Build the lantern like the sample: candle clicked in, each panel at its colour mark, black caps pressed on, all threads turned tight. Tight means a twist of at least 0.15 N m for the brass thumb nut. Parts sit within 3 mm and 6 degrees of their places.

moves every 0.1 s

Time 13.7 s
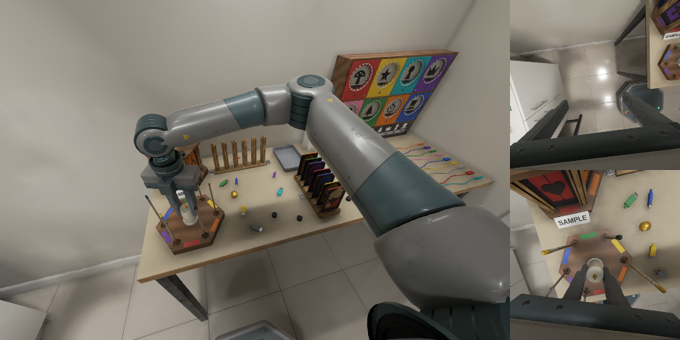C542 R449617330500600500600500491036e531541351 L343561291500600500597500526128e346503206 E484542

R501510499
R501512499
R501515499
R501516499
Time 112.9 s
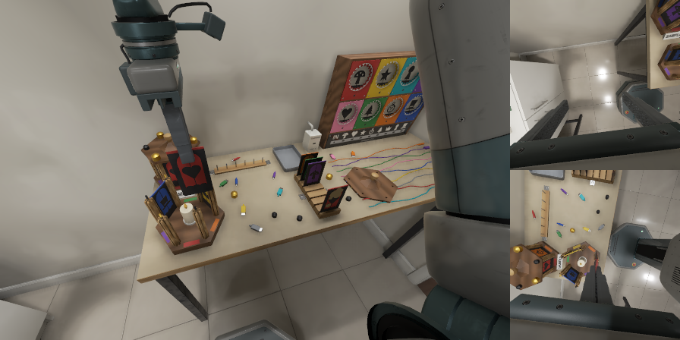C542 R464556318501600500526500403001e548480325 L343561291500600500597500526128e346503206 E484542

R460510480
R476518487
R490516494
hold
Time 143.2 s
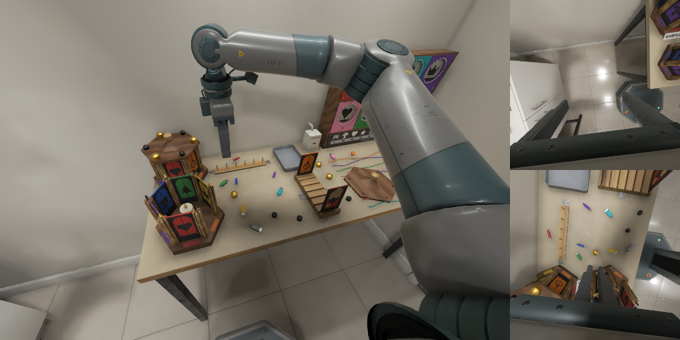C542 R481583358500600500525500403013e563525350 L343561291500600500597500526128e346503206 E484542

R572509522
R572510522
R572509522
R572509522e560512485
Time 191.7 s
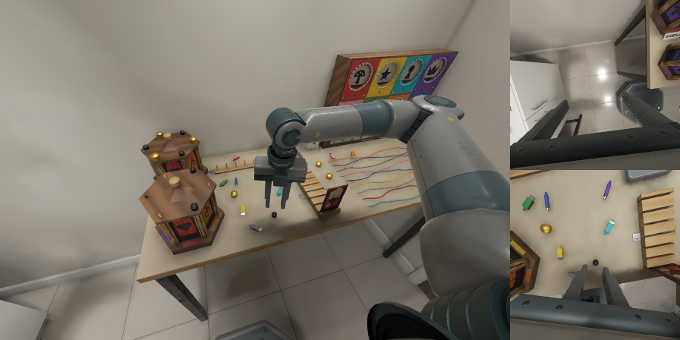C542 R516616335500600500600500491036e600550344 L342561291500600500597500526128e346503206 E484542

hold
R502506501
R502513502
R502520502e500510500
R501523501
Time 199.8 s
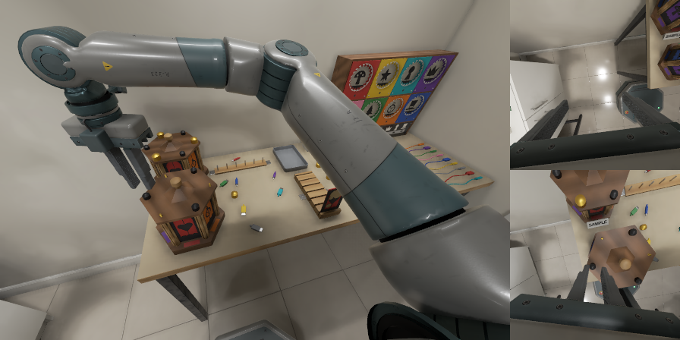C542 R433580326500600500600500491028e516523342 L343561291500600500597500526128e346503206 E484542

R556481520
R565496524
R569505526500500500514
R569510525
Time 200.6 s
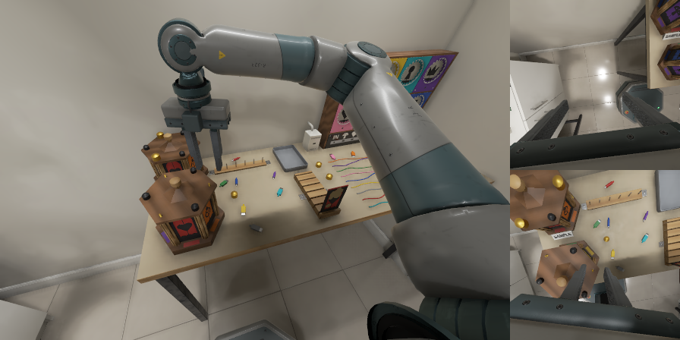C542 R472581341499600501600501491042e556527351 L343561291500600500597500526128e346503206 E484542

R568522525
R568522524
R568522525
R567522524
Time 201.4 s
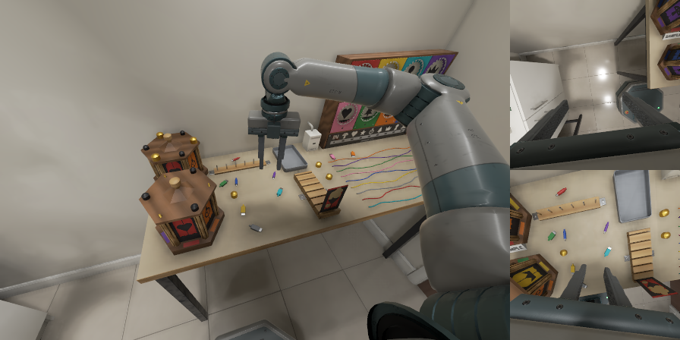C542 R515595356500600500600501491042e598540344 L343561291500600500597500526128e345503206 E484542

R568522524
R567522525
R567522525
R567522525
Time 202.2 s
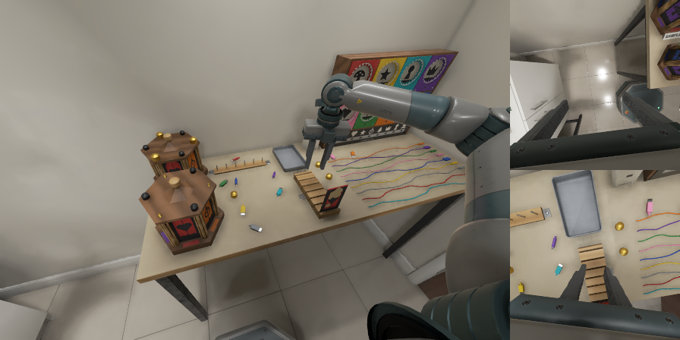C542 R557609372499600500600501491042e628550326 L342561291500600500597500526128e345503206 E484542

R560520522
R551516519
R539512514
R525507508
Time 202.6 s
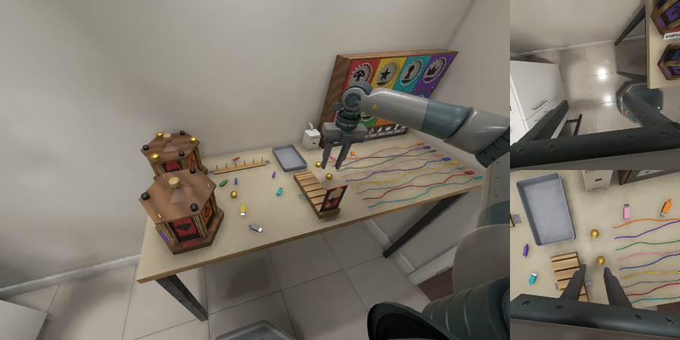C542 R574615378499600500600501491042e634553319 L342561291500600500597500526128e345503206 E484542

hold
hold
hold
hold
hold
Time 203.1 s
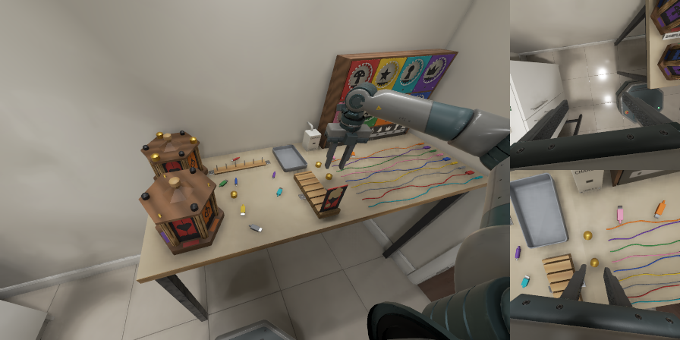C542 R577616380500600500600500491042e636554318 L342561291500600500597500526128e345503206 E484542

hold
R499499499
hold
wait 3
R499506501
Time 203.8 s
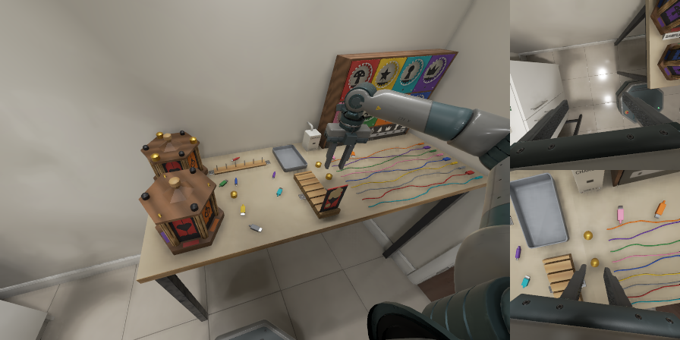C542 R577616380500600500600500491042e636554318 L342561291500600500597500526128e345503206 E484542

R499513503
R499520503
R500523502
R500524500
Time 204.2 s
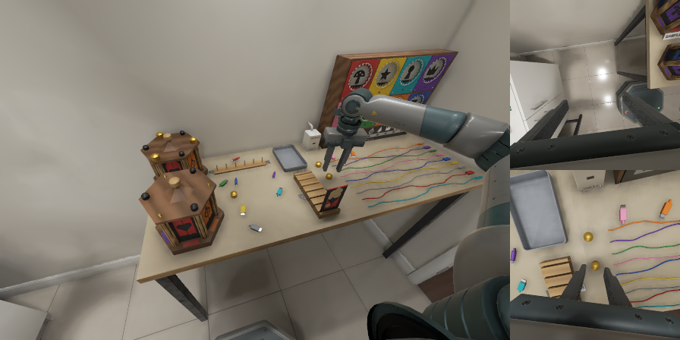C542 R577622381500600500600500491042e635555318 L342561291500600500597500526128e345503206 E484542

R501524499500500500500
R501520500
R501516499
R500511499e498501502
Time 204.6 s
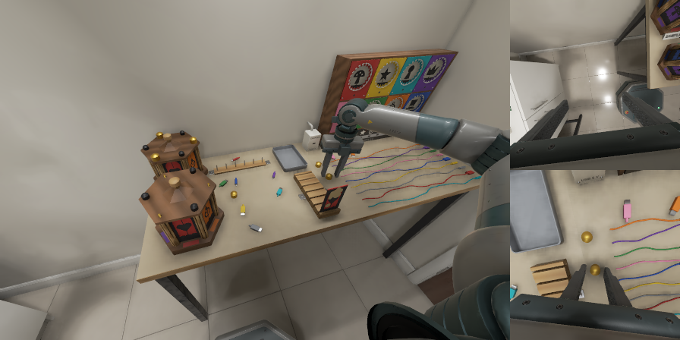C542 R577629381500600500600500491042e635558319 L342561291500600500597500526128e345503206 E484542

R500507499
hold
hold
hold
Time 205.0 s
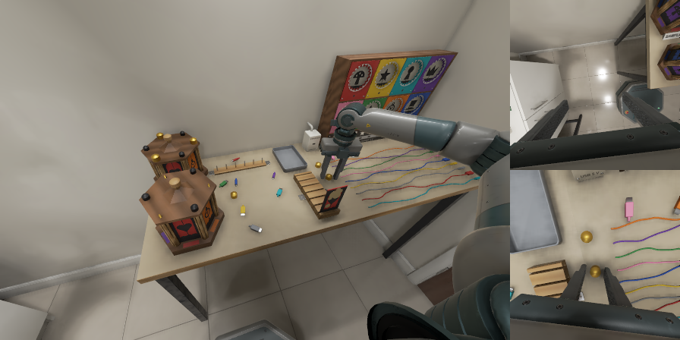C542 R577631381500600500600500491042e635558319 L342561291500600500597500526128e345503206 E484542

R500499499500500500460
R500499499500500500460
R500499499500500500473
hold
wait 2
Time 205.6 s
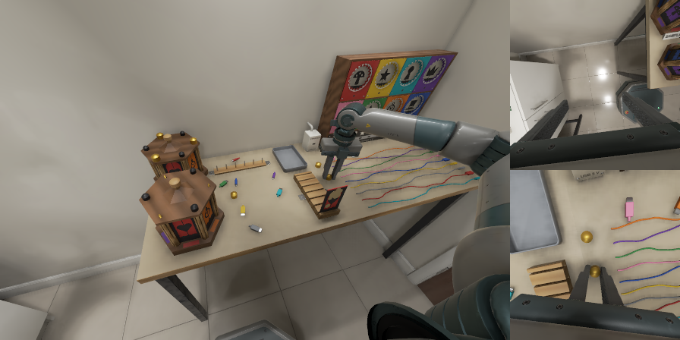C542 R577631381500600500600500491024e635558319 L342561291500600500597500526128e345503206 E484542

R497485498500499500500
R491471495500497500500
R476461489500493500500
R460460481500489500500
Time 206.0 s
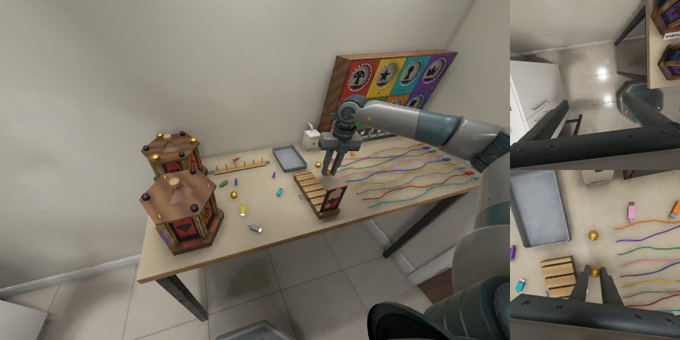C542 R572623379500600500600500495024e634556319 L342561291500600500597500526128e345503206 E484542

R447464475500485500500
R439469473500483500500e473488525
R437473471499482500500e470487527
R436475470499482500500e465486529
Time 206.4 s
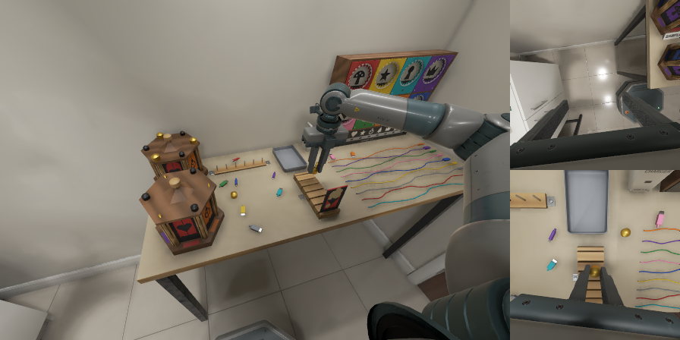C542 R553613371501600500599499514024e627552326 L342561291500600500597500526128e345503206 E484542

R436476470499482500500
R435476470500482500500
R435475470500482501500
R435476470500482501500
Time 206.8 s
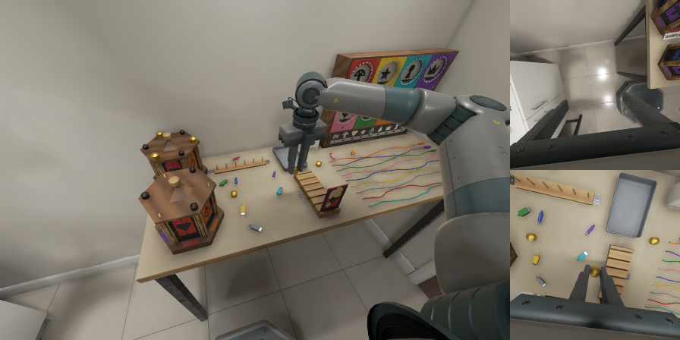C542 R532605362501600500594499533024e614547336 L342560291500600500597500526128e346503206 E484542

R435476470499482501500
R436476470499482500500e443484527
R436476470500482500500e441480524
R436476470500482501500
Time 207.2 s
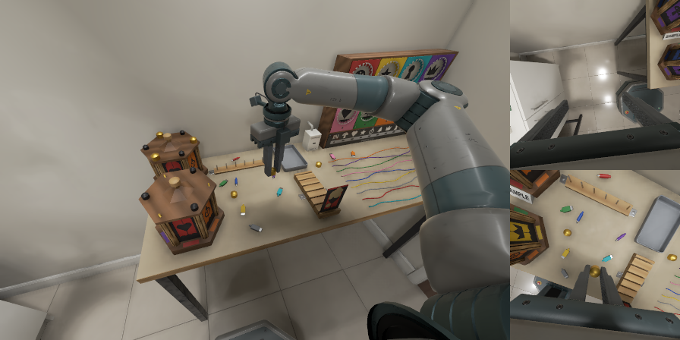C542 R511598353501600500586499551024e597543345 L342561291500600500597500526128e346503206 E484542

R435476470500482501500
R436476470500482501500
R436476470500482500500
R436476470500482500500e431482508
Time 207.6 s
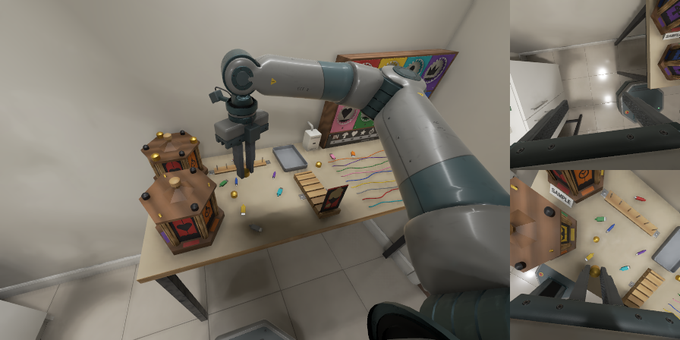C542 R490591345501600500574499567024e576537351 L343561291500600500597500526128e346503206 E484542

R438478471500482501500e432482504
R442480473500483501500
R452487476500486501500
R463494481500489501500
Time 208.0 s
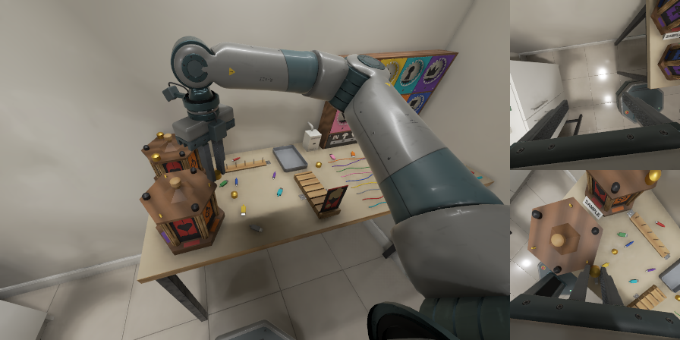C542 R472585337501600500561500579024e556532352 L343561291500600500597500526128e346503206 E484542

R477498488
R489499494
hold
hold
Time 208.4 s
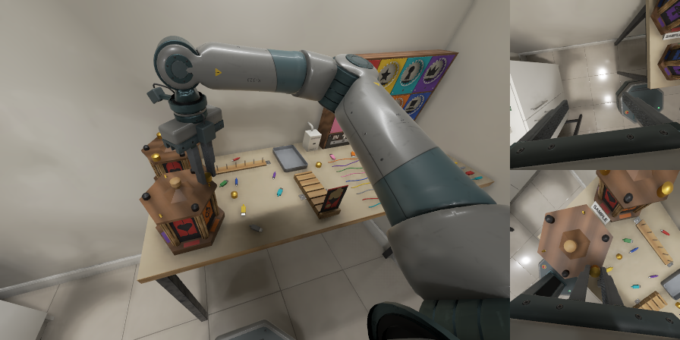C542 R468585335500600500558500582024e550532352 L343561291500600500597500526128e346503206 E484542

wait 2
R501502499
R502506499
R502511499
R502513499
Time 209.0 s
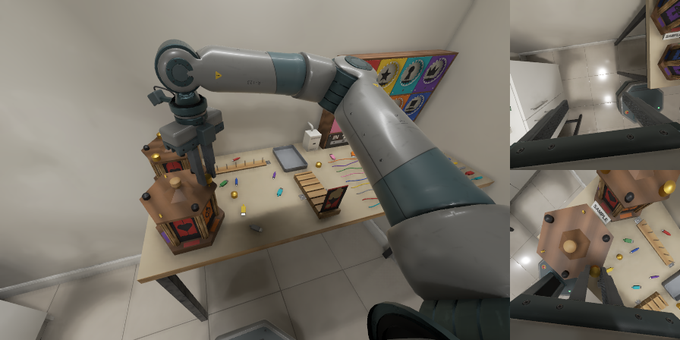C542 R468587335500600500558500582024e550533352 L343561291500600500597500526128e346503206 E484542

R502513500
R502511500
R502507499
R501504499
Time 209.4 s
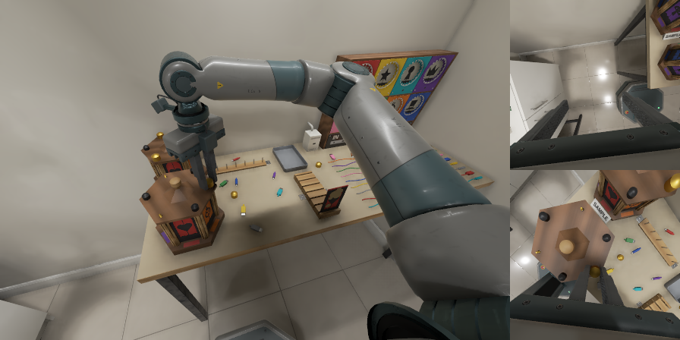C542 R468591335500600500558500582024e550535353 L343561291500600500597500526128e346503206 E484542

hold
hold
R501501499500521500500
R501501499500543500500e500491498
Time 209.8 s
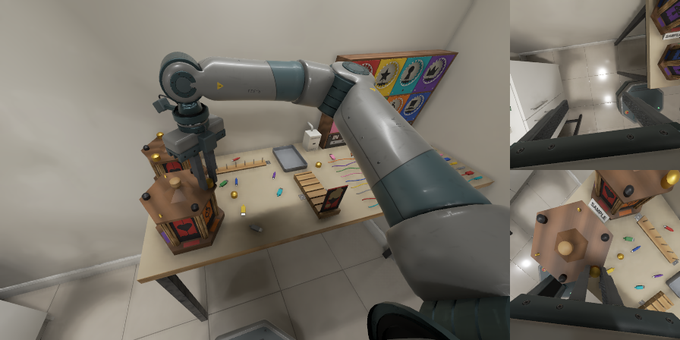C542 R468591335500600500566500575024e550535353 L343561291500600500597500526128e346503206 E484542

R501501499500560500500
R501501499500568500500
R501501499500571500500
R500501499500571500500
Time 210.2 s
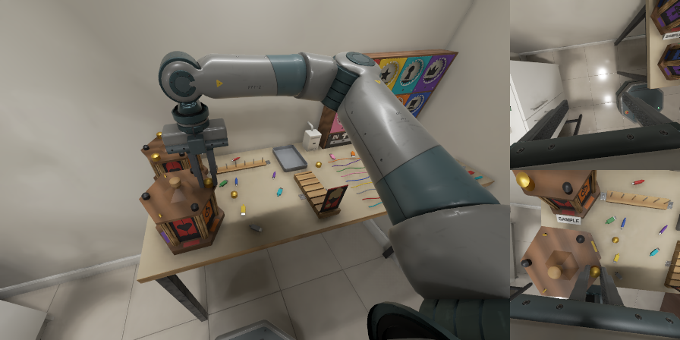C542 R468591335500600500599500513024e551531352 L343561291500600500597500526128e346503206 E484542

R500501499500572500500e500484496
R500501499500572500500
R500501499500572500500
R500501499500572500500
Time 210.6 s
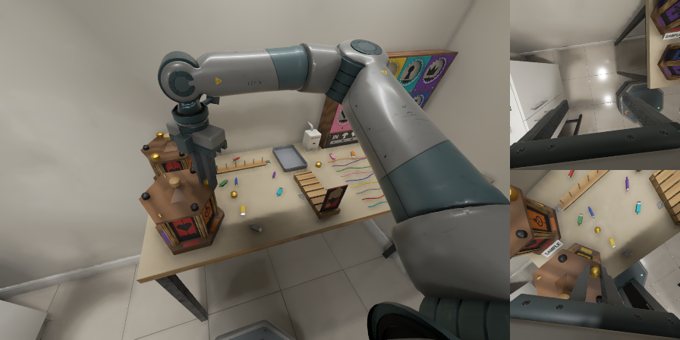C542 R468591335500600500580500439024e551525351 L343561291500600500597500526128e345503206 E484542

R500501499500572500500
R500501499500572500500e501483495
R500501499500572500500
R500501499500571500500
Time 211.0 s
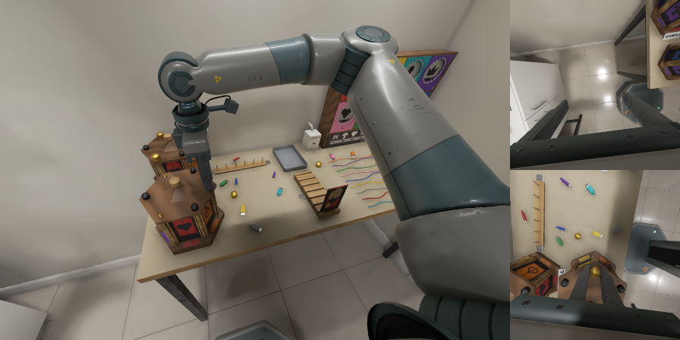C542 R468591335500600500514500401024e551520349 L343561291500600500597500526128e345503206 E484542

R500501499501571500500
R500501499501572500500e498480492
R500501499501572500500
R500501499501572500500
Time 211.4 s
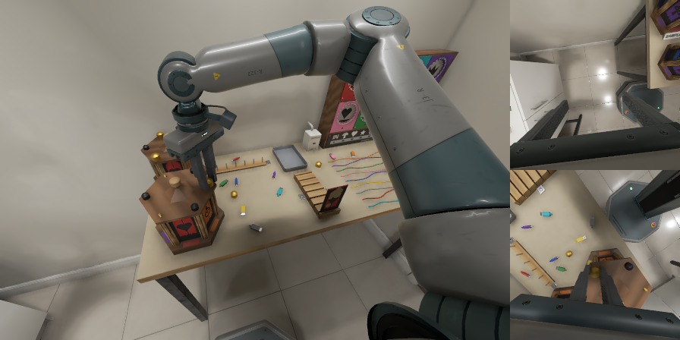C542 R468591335500600500440500420024e552514347 L343561291500600500597500526128e345503206 E484542

R500501500501572500500e496478490
R500501500501572500500
R500501500501572500500
R500501500500572500500e494476488
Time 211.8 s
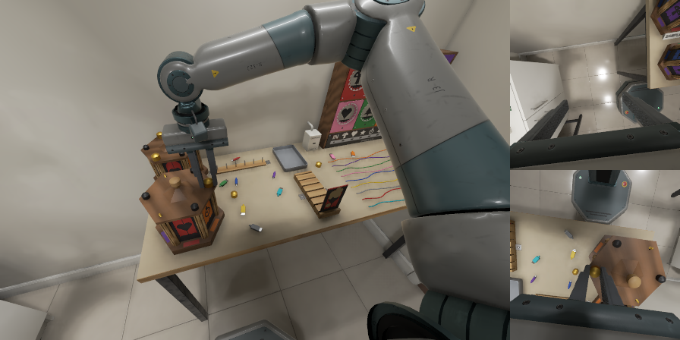C542 R468591335500600500401500486024e551507344 L343561291500600500597500526128e346503206 E484542

R500501500500572500500
R500501500500572500500
R500501500501572500500
R500501500500568500500
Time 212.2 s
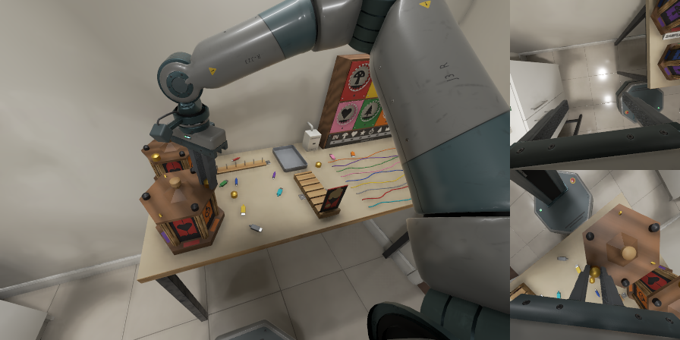C542 R468591335500600500420500560024e549499339 L343561291500600500597500526128e345503206 E484542

R501501500500550500500
R501501500500529500500
hold
hold
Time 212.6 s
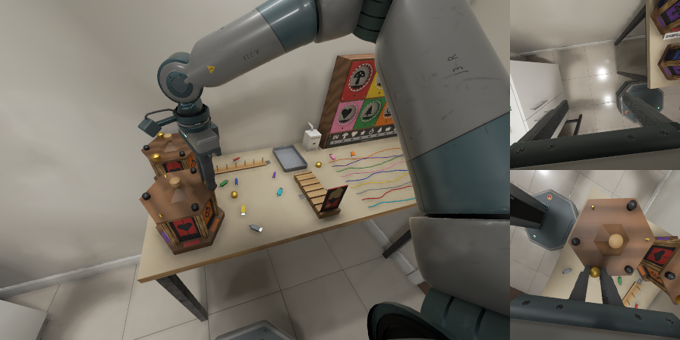C542 R468591335500600500444500583024e549495336 L343561291500600500597500526128e346503206 E484542

hold
hold
R501501500500500500510
hold
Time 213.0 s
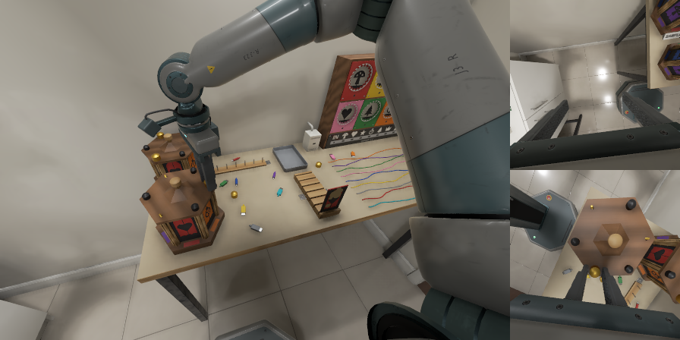C542 R468591335500600500444500583034e549495336 L343561291500600500597500526128e346503206 E484542

hold
hold
R501499498500497500500
R501499498500478500500
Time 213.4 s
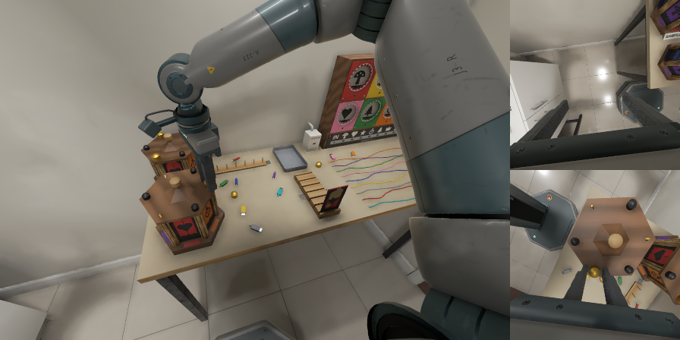C542 R468591335500600500443500582034e548495336 L343561291500600500597500526128e346503206 E484542

R501499499500457500500
R501499500500440500500e503521513
R501499500500433500500
R502499499500430500500
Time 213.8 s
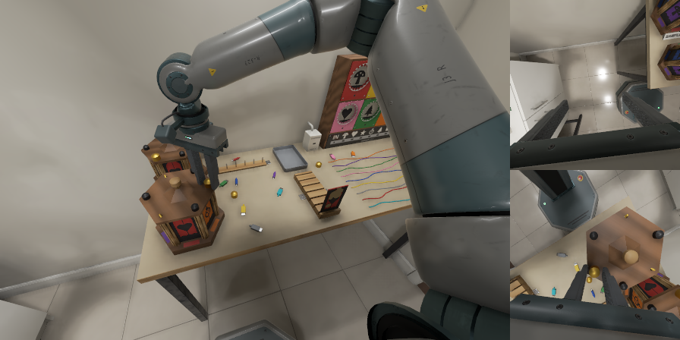C542 R468591335500600500406500533034e550500340 L343561291500600500597500526128e346503206 E484542

R501499499500429500500
R501499499500428501500
R501500500500428501500
R502500500500428501500e502524511
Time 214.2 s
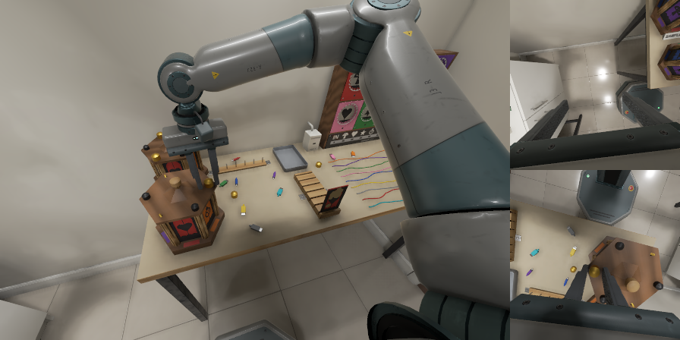C542 R468591335500600500410500456034e551508344 L343561291500600500597500526128e346503206 E484542

R502500499500428500500
R501499499500428500500
R501499499500428500500
R501499499500428500500
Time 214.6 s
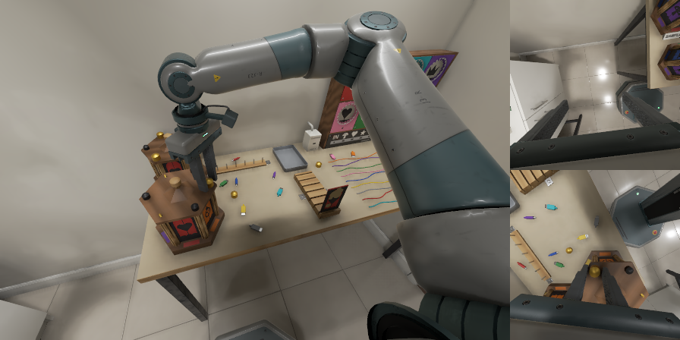C542 R468591335500600500468500405034e552515347 L343561291500600500597500526128e346503206 E484542

R501499500500428500500e499520507
R501500499500428500500
R501500499500428500500
R502500499500428500500
